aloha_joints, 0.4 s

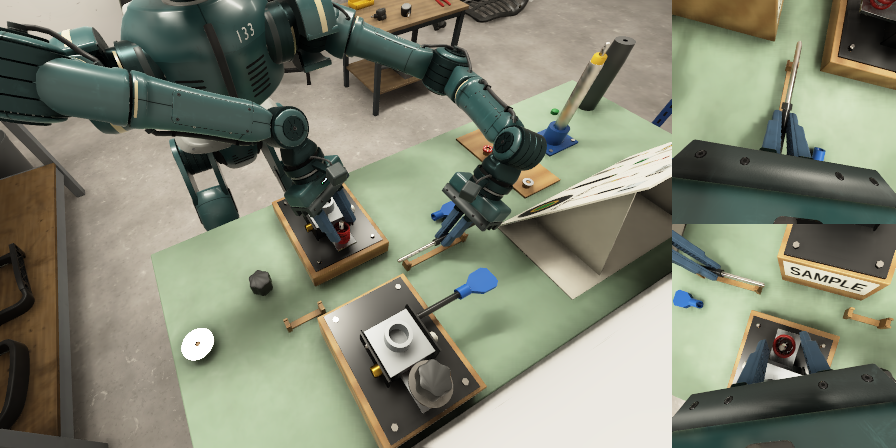R joints 121 4 -119 105 -95 48 76, 444 75 98, 41 22 -88, 48 -87 1, 44. L joints 64 49 -58 76 98 -86 -69, 535 258 43, 0 -49 -87, -100 1 0, 9. Torso joints 243. Base. Camera 782 -88 606, -55 25 -80, 47 88 -5
[1.124, 0.847, -1.015, 1.322, 1.711, -1.506, -1.196, 0.08, 2.105, 0.063, -2.080, 1.834, -1.661, 0.843, 1.329, 0.40, 0.243, 0.000, 0.000, 0.000]

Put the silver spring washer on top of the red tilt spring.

[1.075, 1.096, -0.937, 1.605, 1.819, -1.542, -1.125, 0.00, 2.176, 0.254, -2.033, 1.853, -1.404, 0.951, 1.224, 0.69, 0.242, 0.000, 0.000, 0.001]
